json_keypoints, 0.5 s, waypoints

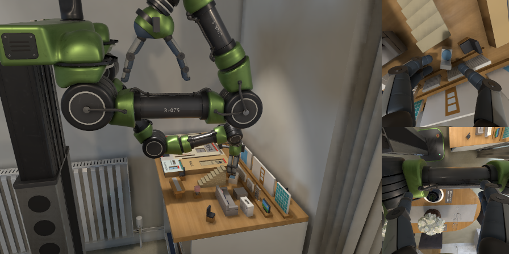R 243 -239 1493, 0 0 -100, 100 0 0, 126, tips 0 -75 146, 12 74 147, -12 74 147. L 651 201 928, 0 0 -100, 59 81 0, 49, tips 0 34 145, 12 -33 147, -12 -33 147. Base. Camera 168 -936 1636, 21 90 -37, 97 -22 1
{"right": {"points": [243.1, -239.5, 1612.6, 169.8, -239.5, 1492.7, 315.9, -239.5, 1492.4], "thumb": [0.0, -74.8, 145.6], "index": [11.5, 73.6, 146.7], "middle": [-11.5, 73.6, 146.7]}, "left": {"points": [650.7, 201.6, 1048.5, 671.4, 229.4, 928.5, 630.7, 173.3, 928.5], "thumb": [0.0, 33.7, 145.5], "index": [11.5, -32.7, 146.9], "middle": [-11.5, -32.6, 146.9]}, "base": [0.0, 0.0, 0.000]}

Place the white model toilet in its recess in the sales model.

{"right": {"points": [243.0, -238.7, 1612.7, 169.8, -238.7, 1492.8, 315.9, -238.7, 1492.7]}, "left": {"points": [651.4, 204.3, 1033.8, 669.5, 228.0, 913.8, 635.0, 179.1, 913.9], "thumb": [0.0, 28.7, 145.5], "index": [11.5, -27.7, 146.9], "middle": [-11.5, -27.6, 146.9]}, "base": [0.0, 0.5, 0.000]}
